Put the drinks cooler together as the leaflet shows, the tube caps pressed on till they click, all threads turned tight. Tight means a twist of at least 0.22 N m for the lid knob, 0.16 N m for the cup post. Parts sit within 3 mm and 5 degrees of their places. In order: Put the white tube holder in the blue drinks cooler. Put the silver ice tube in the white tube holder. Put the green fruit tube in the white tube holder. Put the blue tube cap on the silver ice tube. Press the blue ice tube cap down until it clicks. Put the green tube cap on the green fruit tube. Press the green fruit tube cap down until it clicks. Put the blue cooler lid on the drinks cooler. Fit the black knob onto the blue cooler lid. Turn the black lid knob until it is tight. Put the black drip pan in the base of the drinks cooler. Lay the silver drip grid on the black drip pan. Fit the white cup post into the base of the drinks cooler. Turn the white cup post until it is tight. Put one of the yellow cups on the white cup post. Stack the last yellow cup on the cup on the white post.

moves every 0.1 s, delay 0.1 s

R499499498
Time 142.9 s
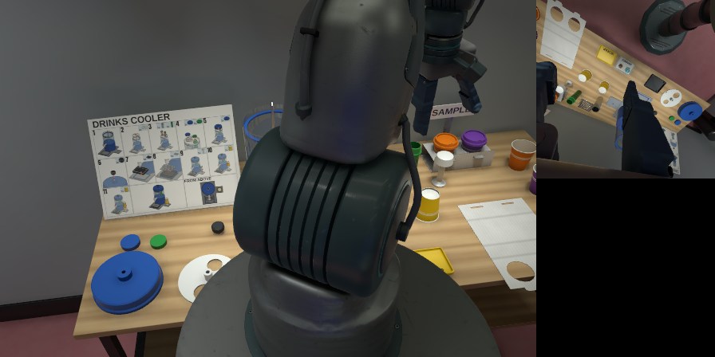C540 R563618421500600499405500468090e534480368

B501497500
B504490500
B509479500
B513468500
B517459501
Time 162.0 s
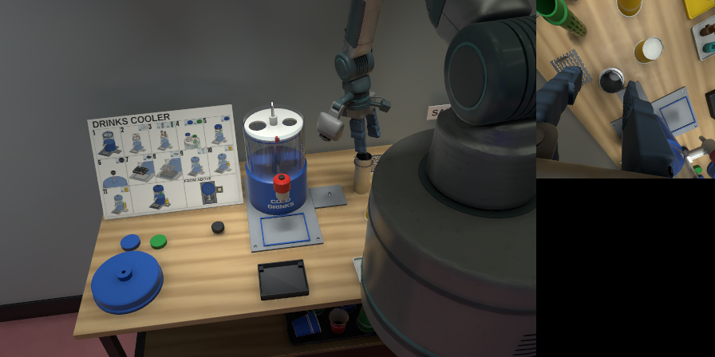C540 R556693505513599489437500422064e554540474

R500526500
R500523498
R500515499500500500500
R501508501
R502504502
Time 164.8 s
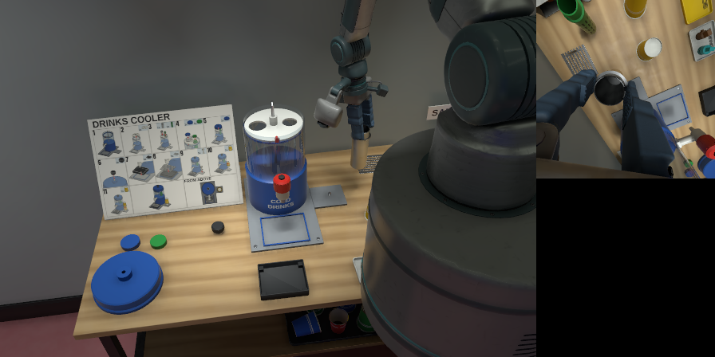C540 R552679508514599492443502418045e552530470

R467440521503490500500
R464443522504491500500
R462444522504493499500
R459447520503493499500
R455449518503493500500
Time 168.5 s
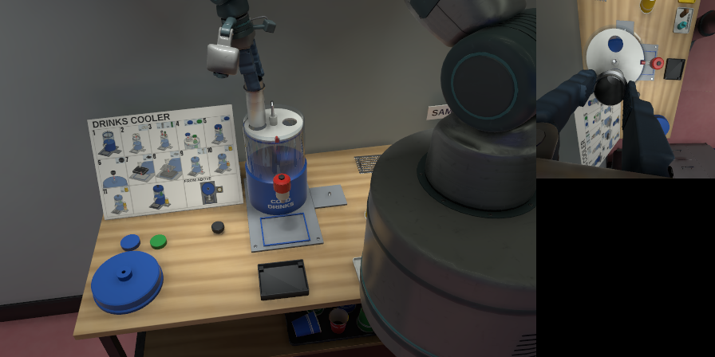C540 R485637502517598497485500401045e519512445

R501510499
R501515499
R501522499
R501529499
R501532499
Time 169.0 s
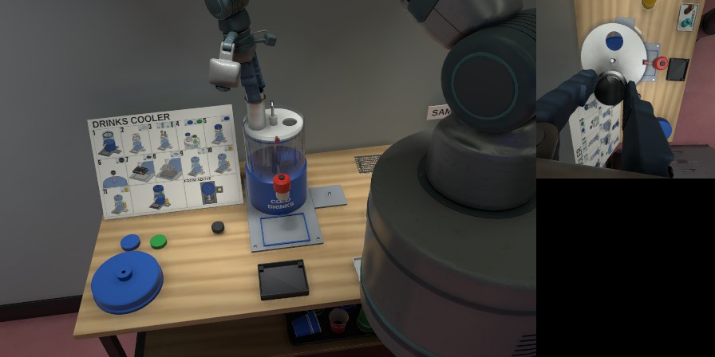C540 R485646502517598497485500401045e517516447

R502533499
R502531499
R502528500
R501520500
R501512499
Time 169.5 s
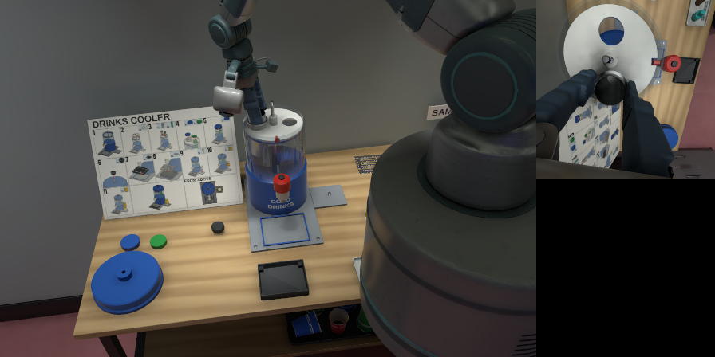C540 R485662502517598497485500401045e514527451

R501505498
R501502498
hold
R501499499
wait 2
R501499499500500500510
hold
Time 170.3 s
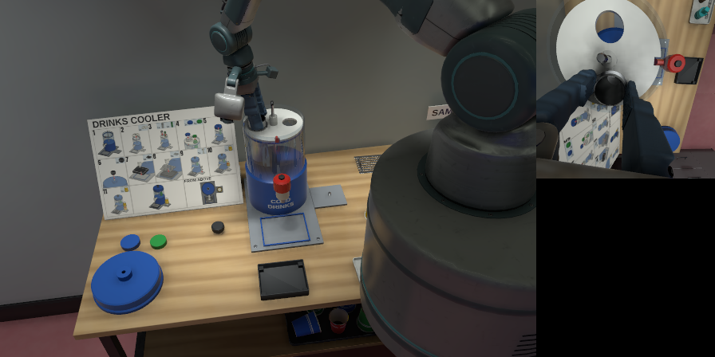C540 R485665501517598497485500401045e513530452

hold
hold
R501498499
R501496497
R501487496
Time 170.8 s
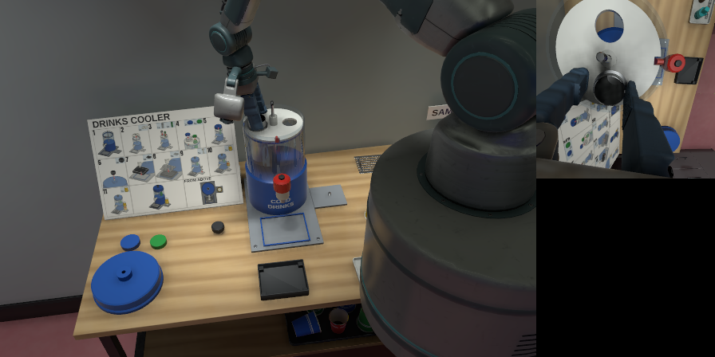C540 R484665501517598497485500401056e513530452

R501472497
R506459500500499501500
R513453503499498502500
R525458506499496503500
R537468509500494504500
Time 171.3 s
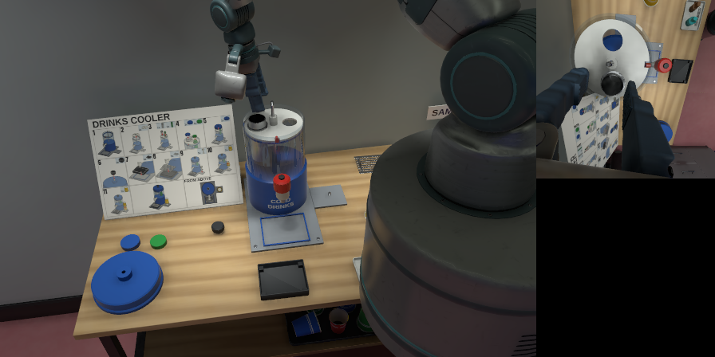C540 R487649501515599497487499401056e517519449

R549482509500493505500
R558496508499494506500
R563509507499495506500
R564519506499496505500
R562525505499497504500
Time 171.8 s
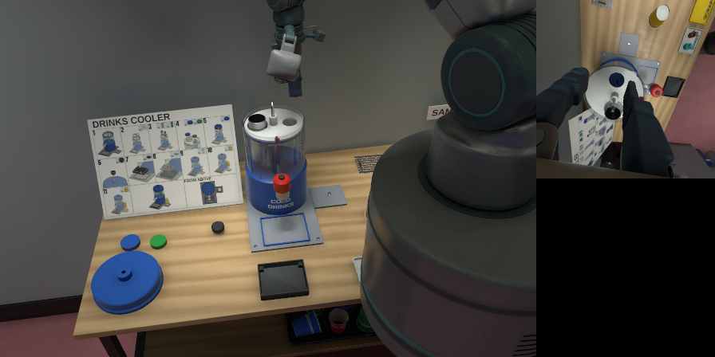C540 R513646506506600498498498400056e534508451

R560529505499498504500
R559530505500498504500
R559530506500497505500
R559530505500497504500
R559531506501497504500
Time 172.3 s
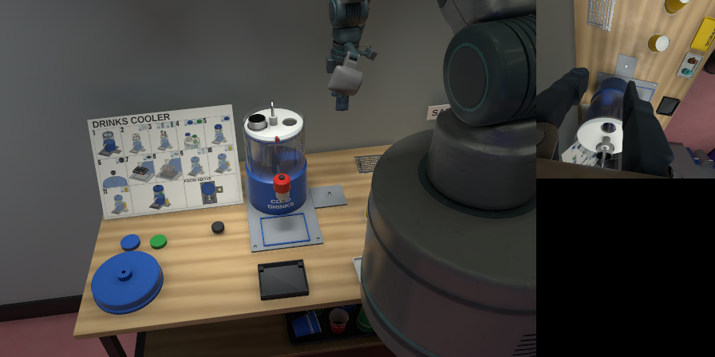C540 R543661510497600496503496400056e553513462

R559531505501497504500
R559531505501498504500
R558531504501498504500
R558532503502498504500
R556530503502498504500
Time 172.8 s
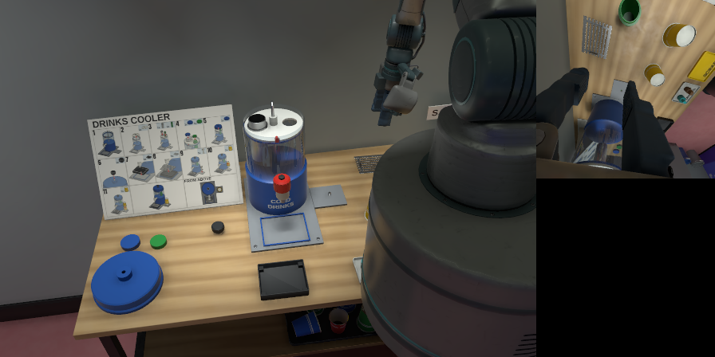C540 R573677513489599496507497400056e575526471

R552528502502498503500
R543523501501499503500
R532518500501499502500
R521511500
R510505499
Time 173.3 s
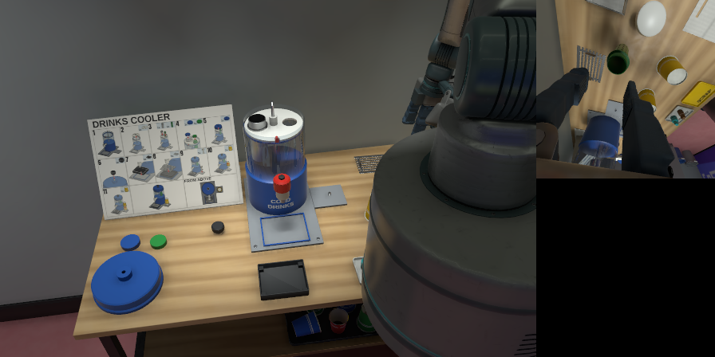C540 R595690515483598498510499401056e595541473

hold
hold
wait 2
R499498499
R498498499
hold
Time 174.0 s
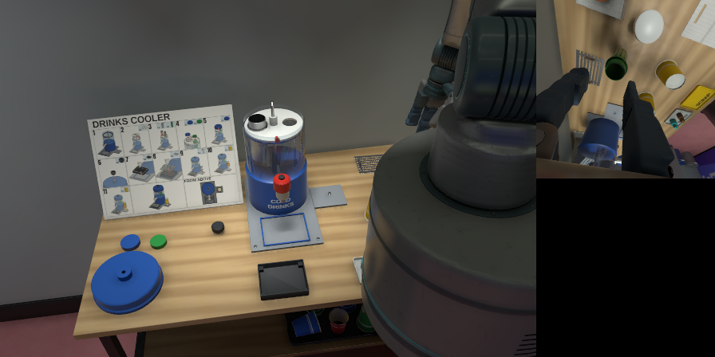C540 R597691515483599498510500401056e597542473

hold
hold
R498507499
R497516499501500501500
R497525499
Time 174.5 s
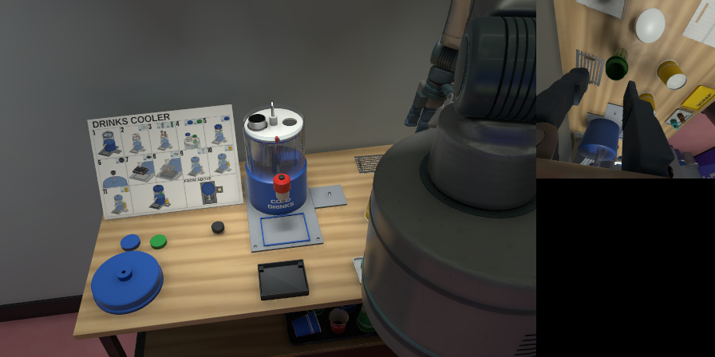C540 R596693515483599498510500401056e596543474

R499527500
R499523499
R499515499
R499507501
R499503501
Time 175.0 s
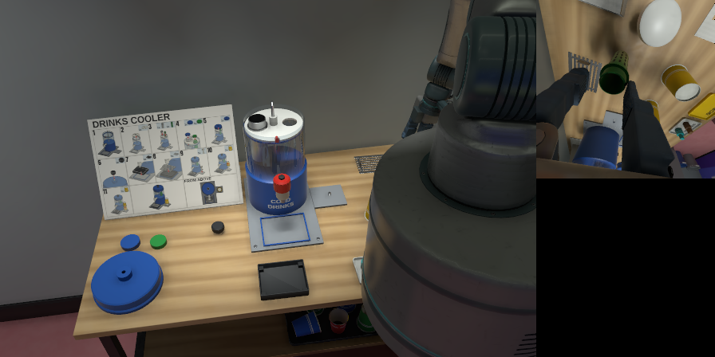C540 R596704516482598499510500401056e597554476

R500500501
R500499500
hold
R499498499500500500460
R499498499500500500460
R499498499500500500460
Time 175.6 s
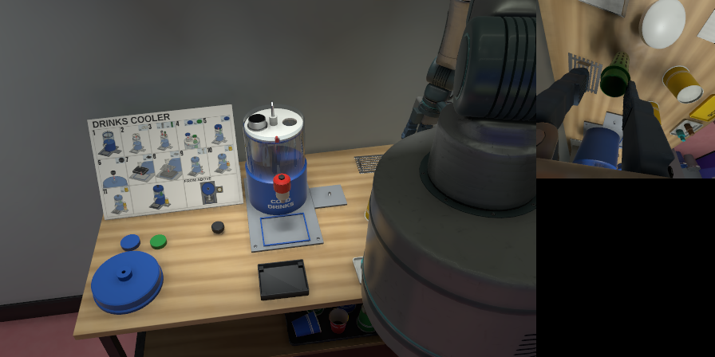C540 R596705516482598499510500401056e597555476

R500499499500500500460
R500499499500500500490
R500499498500500500490
R499499498500500500490
hold
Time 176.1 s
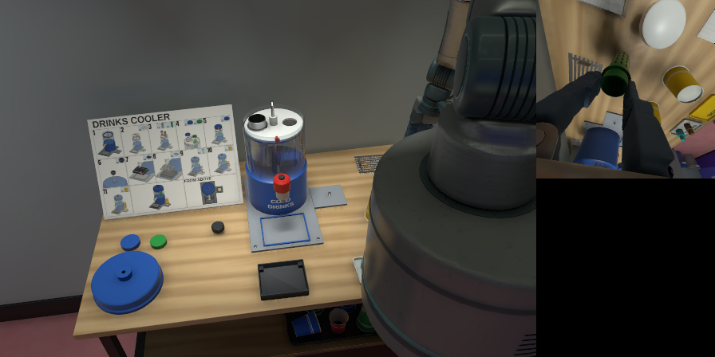C540 R596705516482598498510500401037e597555476

hold
hold
hold
R499483499
R496465499
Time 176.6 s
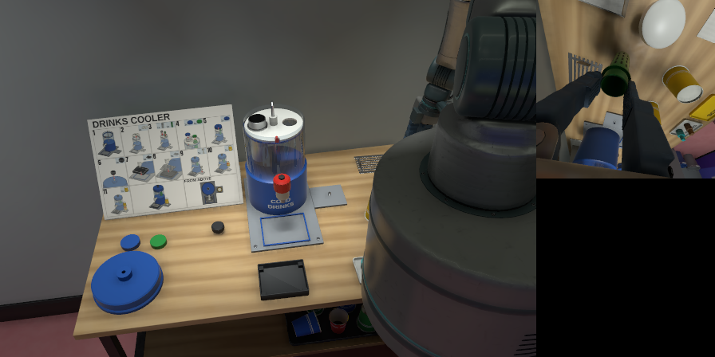C540 R596705516482598498510500401037e597555476

R487449499501499500500
R476444497500497500500
R465444497499496500500
R458446497499496500500
R453449496499495500500
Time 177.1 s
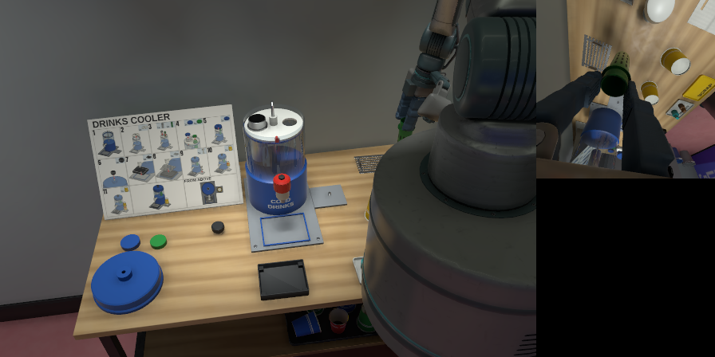C540 R586680516483598498514500401037e590534472

R452450495500495501500
R452451494500496501500
R452451494500496501500
R451451494499496501500
R450453494500496501500
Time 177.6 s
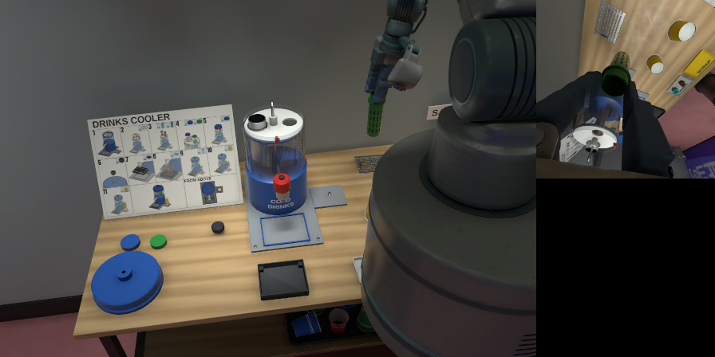C540 R562655513483598497521501402037e574513464

R450454493500496501500
R449454492500496501500
R448456492500495501500
R446459492500495501500
R444465491500496500500
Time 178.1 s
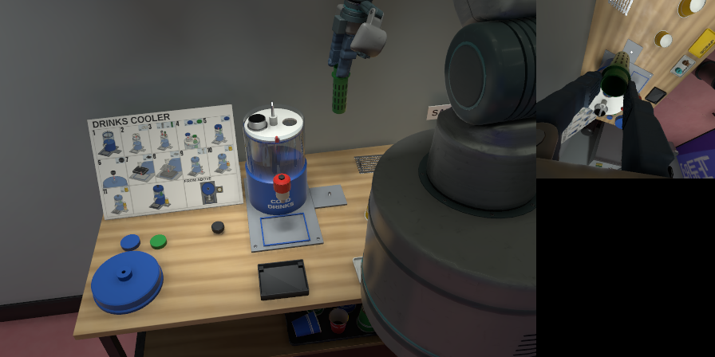C540 R536633510483598496528501404037e560498452

R443472491500496500500
R446487490500496501500
R453501491500496501500
R465512493500497501500
R477516495500498500500
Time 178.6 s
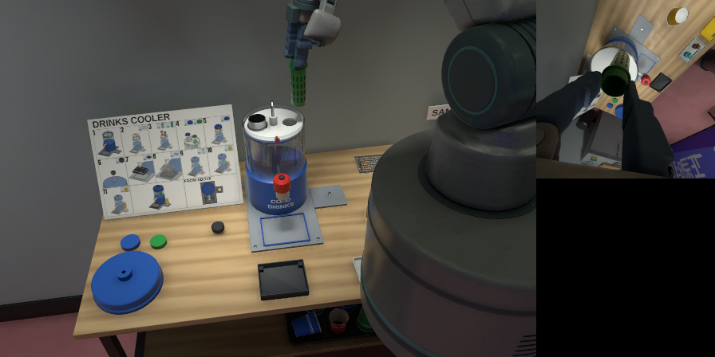C540 R510626505484598495535501406037e547495445

R489511497
hold
hold
hold
hold
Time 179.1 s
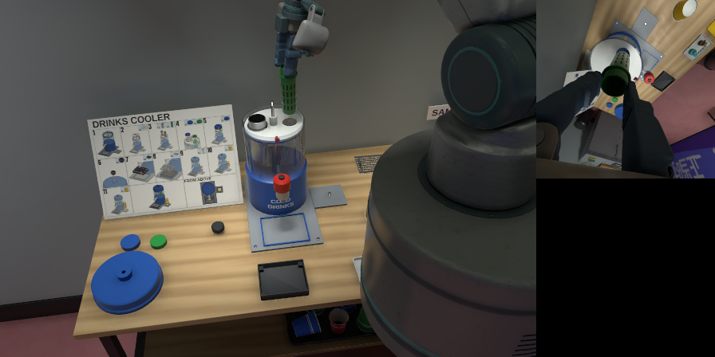C540 R506630504484598494536501407037e543498446

hold
hold
R501499500
R502499500
hold
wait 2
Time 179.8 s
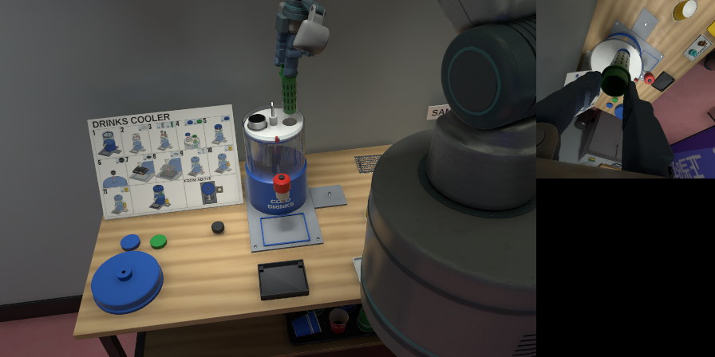C540 R506630505484598494536501407037e543498446

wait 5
R500506499
R499513499
R499517499
R500516499
R501513498
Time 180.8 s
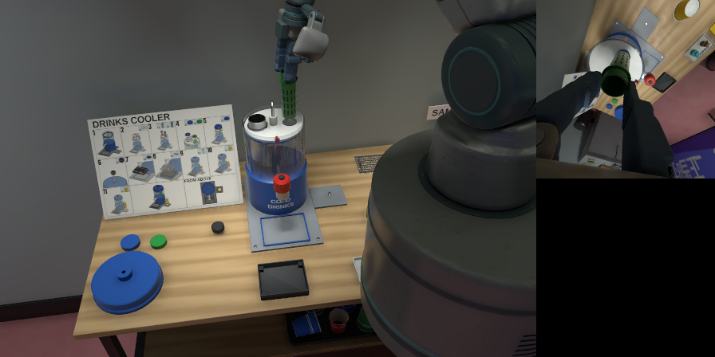C540 R505634505484598494536500407037e542500448

R501510498
R501510499
R501514499
R501523499
R500530499
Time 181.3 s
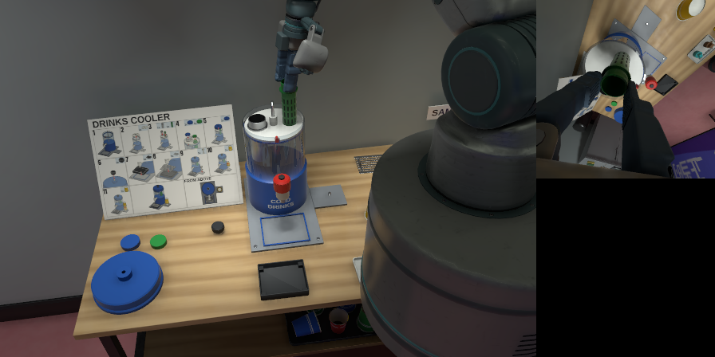C540 R505641505484598494536500407037e540504451

R500533499500500500500
R501533499
R501531499
R501528499
R501521499
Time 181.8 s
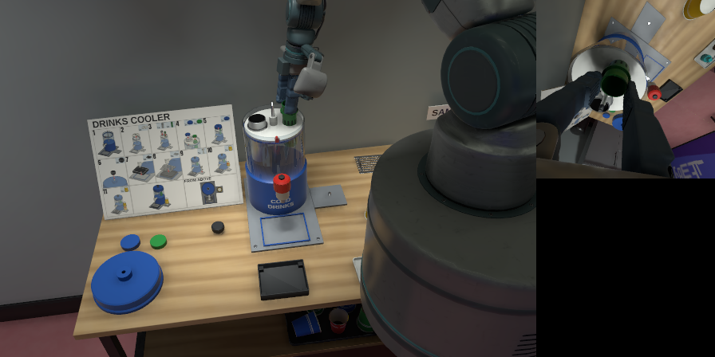C540 R505658505484598494536500407037e537515458

R501513499
R501505499
R501502498
hold
hold
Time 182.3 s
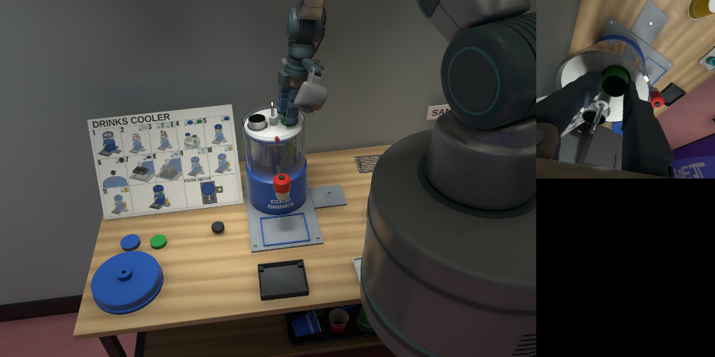C540 R506665504484598494536500407037e536520461

R500499499
hold
hold
R501499499500500500510
hold
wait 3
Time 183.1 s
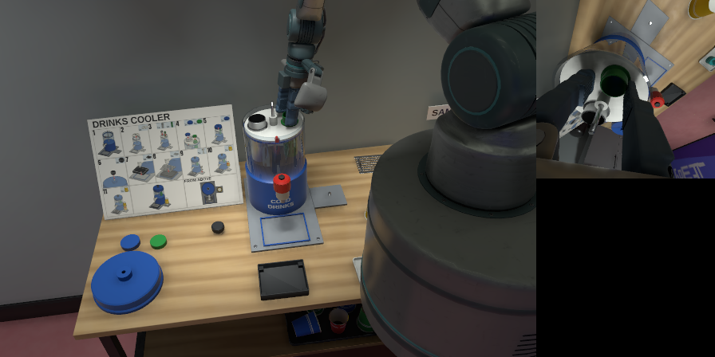C540 R506665504484598494536500407047e536520461

hold
R501498498
R501496497
R501487497
R501472498
R498459499500498500500
R491452501501496499500
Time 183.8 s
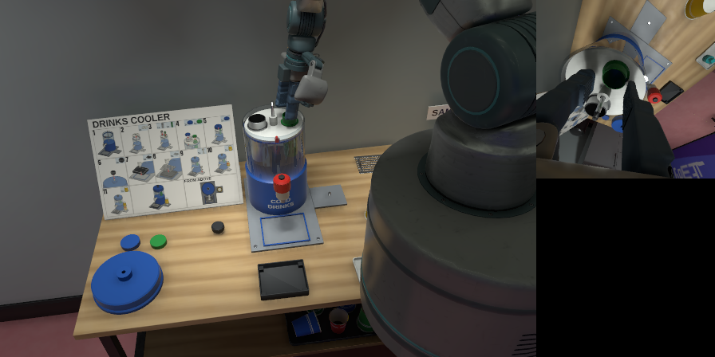C540 R506658504484598494536501407047e537516459

R480456502501491497523
R468465503502486496500
R455480500503480494500
R444492496504474493500
R439502489505471493500
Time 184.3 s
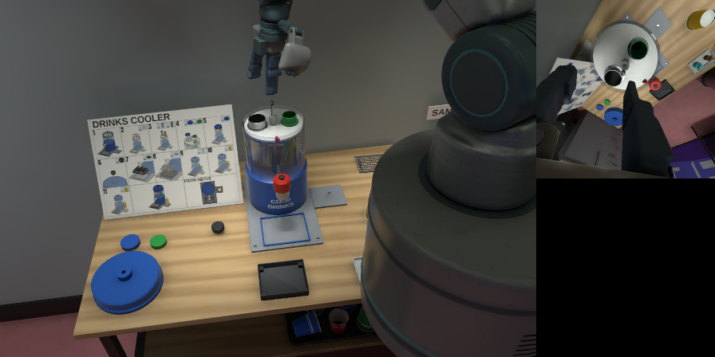C540 R491641505492600495557501418070e532508450

R439508484505471494500
R440512480505472495500
R441514479506472496500
R442516478507472496500
R442516479507472497500
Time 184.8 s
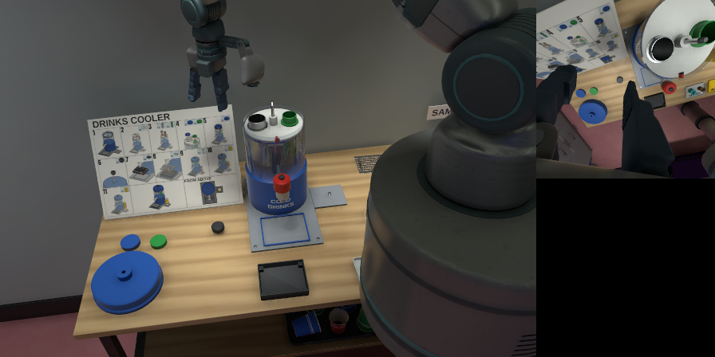C540 R460647496503600503590498456070e511519443

R441517479507472497500
R441517481508472498500
R441517480508472499500
R441516480509471500500
R440516479509471501500
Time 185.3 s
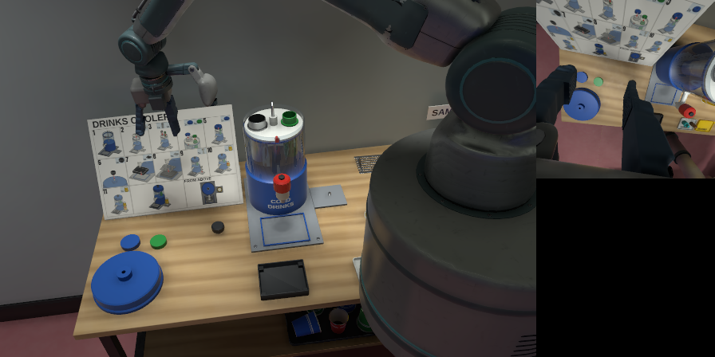C540 R429656486503598517600496504070e493534433

R440516479509472502500
R444515480508474502500
R450514482507476503500
R459511485506480503500
R469508489505485503500
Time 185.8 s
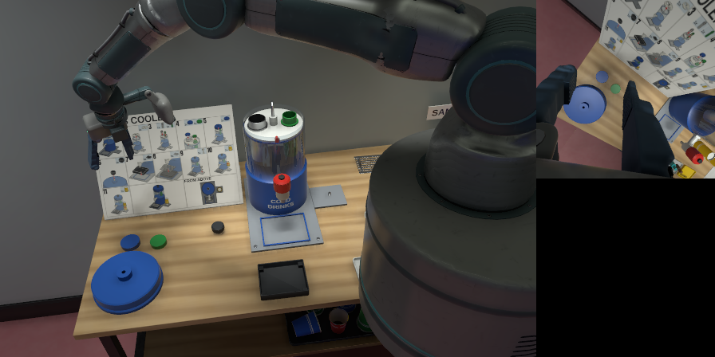C540 R401665475491595529588494548070e481552422

R480504493503491503500
R492501496501496502500
hold
hold
hold
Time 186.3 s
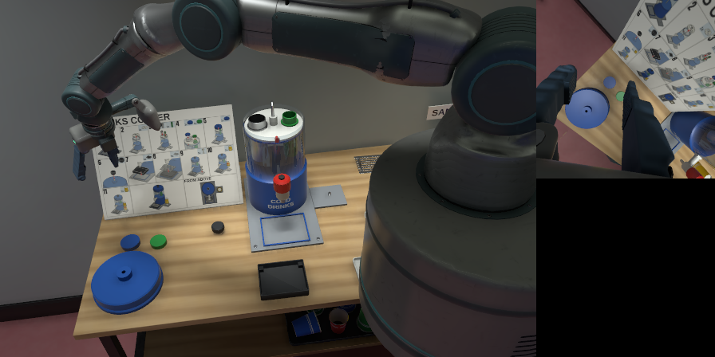C540 R393667473485594531582494557070e479559419

hold
hold
R503497499
hold
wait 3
R502501499
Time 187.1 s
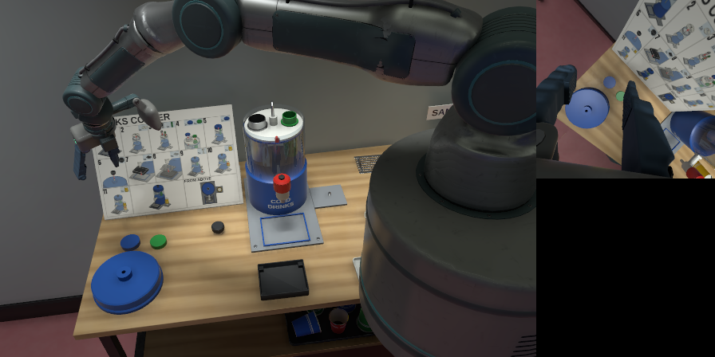C540 R394667473485594531582494557070e479558419

R502506499e500514501
R502512499e500520501
R502518499e500525500
R502519499e500526501
R502521499e500528500
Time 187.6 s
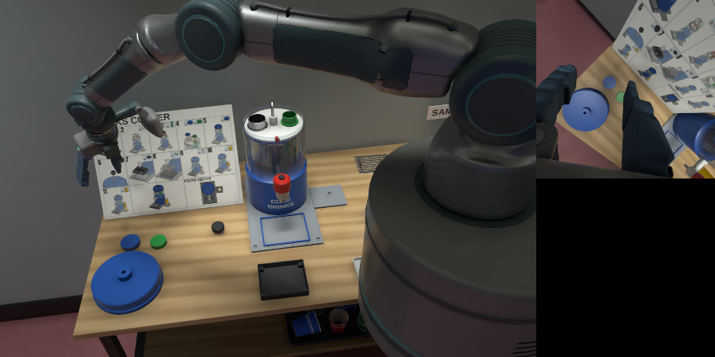C540 R394673473485594531582494557070e479563419

R502520499e500528500
R502518499e500526500
R502519499e500527500
R502520499e500528500
R501519500e500528500
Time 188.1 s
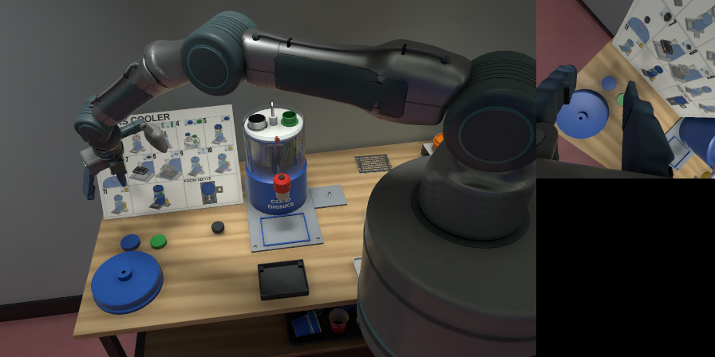C540 R394684473485594531582494557070e479574419

R502515499e500523501
R502516499e500523500
R502512499e500520500
R502514499e500522500
R501516499e501525500
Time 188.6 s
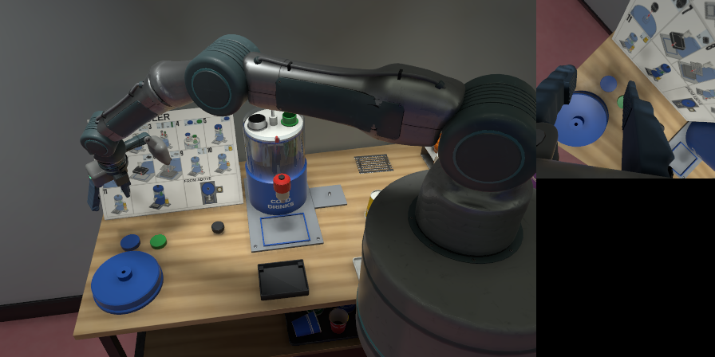C540 R394693473485594531582494557070e479583419

R502523499e500530500
R501514500e500522500
R502509500e500516500
R502505499e501513501
R502514499e500522500
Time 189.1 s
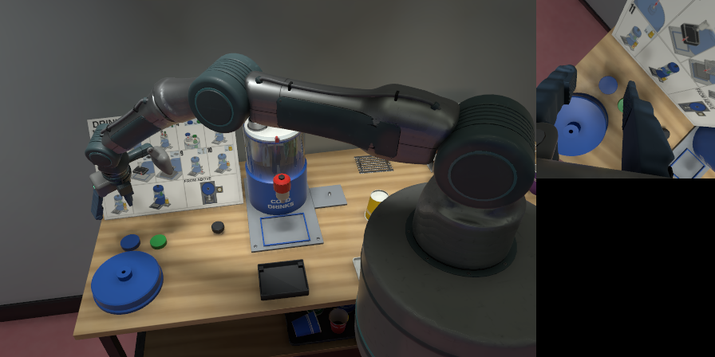C540 R394701473485594531582494557070e479592419

R501512499e500521500
R502516499e500523500
R501516499e500524500
R502516499e500523500
R501509499e500516500
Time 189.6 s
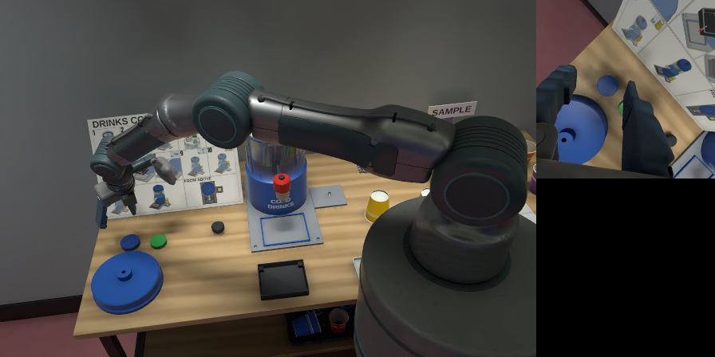C540 R394710473485594531582494557070e479600419

Re500510500
R502506499e501514501
R502513499e500521500
R502517499e501524501
R501512500e501520500
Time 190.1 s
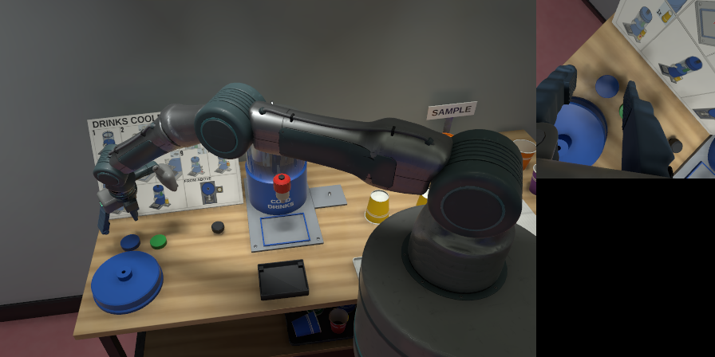C540 R394715473485594531582494557070e479605419

R502506499e500514500
hold
hold
hold
hold
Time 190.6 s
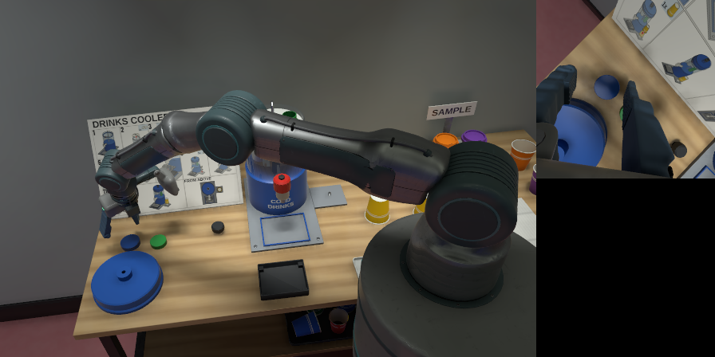C540 R394718473485594531582494557070e479609419

hold
R501507500
R501516501501499501500
R502525501
R501526501
R502522499
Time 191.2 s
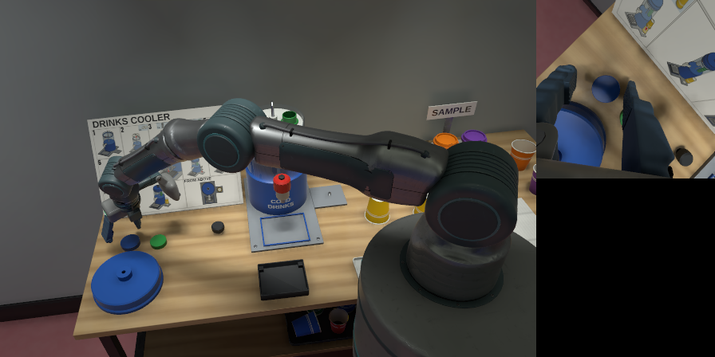C540 R394724473484594531582494558070e479614419

R501515499
R499507498
R499504497
hold
hold
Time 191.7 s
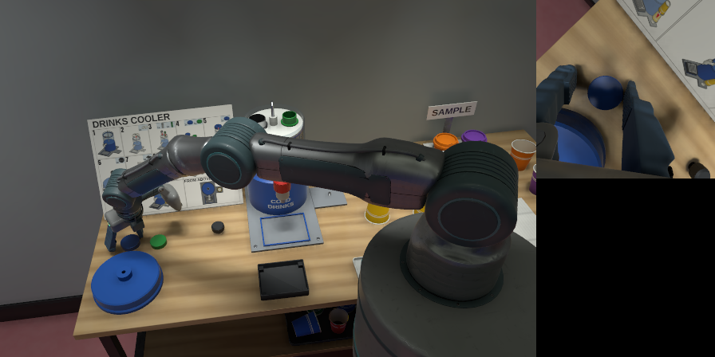C540 R393732473484594531582494558070e479624419

hold
R502498499500500500460
R502498499500500500460
R502498499500500500460
R502498500500500501460
R502498500500500501490
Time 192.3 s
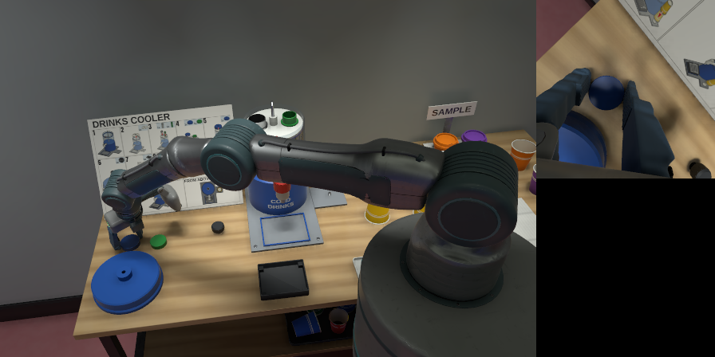C540 R393732473485594531582494558053e479624419

R502498499500500500490
R502498498500500500490
hold
hold
hold
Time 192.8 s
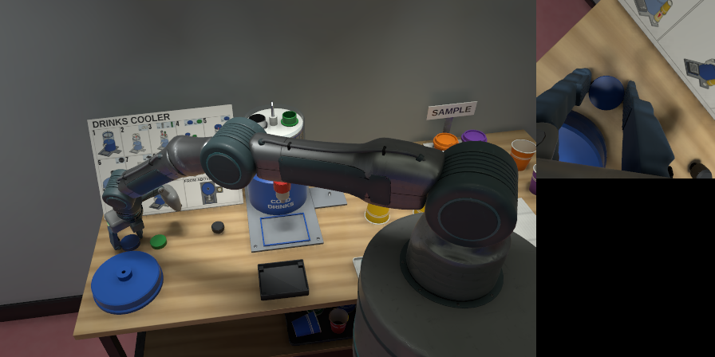C540 R393732473484594531582495558052e479623419

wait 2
R502483500500501500500
R504466501500503500500
R512449504500510500500
R524446508499519499500
R533445513499528499500
